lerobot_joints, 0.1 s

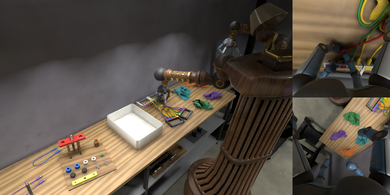R joints 47 108 -70 114 114 -100 44, 567 -153 526, 0 0 -100, 88 47 0, 163, tips 0 -148 155, 80 0 179, 0 35 132, -80 0 179. L joints 50 82 -116 83 83 -63 27, 718 374 20, 0 1 -100, -98 17 0, 163, tips 0 148 155, 20 0 179, 0 -34 132, -20 0 179. Torso joints 396. Base. Camera -901 1089 1170, 80 -26 -54, -28 -96 5
{"right_j1.pos": 47.4, "right_j2.pos": 107.7, "right_j3.pos": -70.3, "right_j4.pos": 113.7, "right_j5.pos": 114.0, "right_j6.pos": -99.7, "right_j7.pos": 43.6, "right_grip.pos": 83, "right_thumb_x.pos": 0.0, "right_thumb_y.pos": -148.0, "right_thumb_z.pos": 154.8, "right_index_x.pos": 80.2, "right_index_y.pos": -0.2, "right_index_z.pos": 179.2, "right_middle_x.pos": 0.2, "right_middle_y.pos": 34.5, "right_middle_z.pos": 131.9, "right_ring_x.pos": -80.1, "right_ring_y.pos": -0.1, "right_ring_z.pos": 178.8, "left_j1.pos": 50.2, "left_j2.pos": 82.0, "left_j3.pos": -115.9, "left_j4.pos": 83.3, "left_j5.pos": 83.5, "left_j6.pos": -63.4, "left_j7.pos": 26.7, "left_grip.pos": 83, "left_thumb_x.pos": 0.0, "left_thumb_y.pos": 148.2, "left_thumb_z.pos": 154.7, "left_index_x.pos": 20.0, "left_index_y.pos": 0.0, "left_index_z.pos": 178.6, "left_middle_x.pos": 0.1, "left_middle_y.pos": -34.2, "left_middle_z.pos": 132.3, "left_ring_x.pos": -20.2, "left_ring_y.pos": -0.1, "left_ring_z.pos": 178.8, "t1.pos": 396.5, "forward.pos": 0.0, "left.pos": 0.0, "turn_left.pos": 0.0}

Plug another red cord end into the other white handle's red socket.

{"right_j1.pos": 47.4, "right_j2.pos": 107.6, "right_j3.pos": -70.5, "right_j4.pos": 113.8, "right_j5.pos": 113.8, "right_j6.pos": -99.5, "right_j7.pos": 43.7, "right_grip.pos": 83, "right_thumb_x.pos": 0.0, "right_thumb_y.pos": -148.0, "right_thumb_z.pos": 154.8, "right_index_x.pos": 80.1, "right_index_y.pos": -0.4, "right_index_z.pos": 179.1, "right_middle_x.pos": 0.2, "right_middle_y.pos": 34.7, "right_middle_z.pos": 132.1, "right_ring_x.pos": -79.6, "right_ring_y.pos": -0.4, "right_ring_z.pos": 178.4, "left_j1.pos": 50.5, "left_j2.pos": 82.1, "left_j3.pos": -116.2, "left_j4.pos": 83.6, "left_j5.pos": 83.5, "left_j6.pos": -63.1, "left_j7.pos": 19.2, "left_grip.pos": 83, "left_thumb_x.pos": 0.0, "left_thumb_y.pos": 148.2, "left_thumb_z.pos": 154.7, "left_index_x.pos": 19.2, "left_index_y.pos": 0.0, "left_index_z.pos": 178.0, "left_middle_x.pos": 0.1, "left_middle_y.pos": -33.7, "left_middle_z.pos": 132.7, "left_ring_x.pos": -20.0, "left_ring_y.pos": -0.1, "left_ring_z.pos": 178.8, "t1.pos": 398.5, "forward.pos": 0.1, "left.pos": 0.0, "turn_left.pos": 0.0}
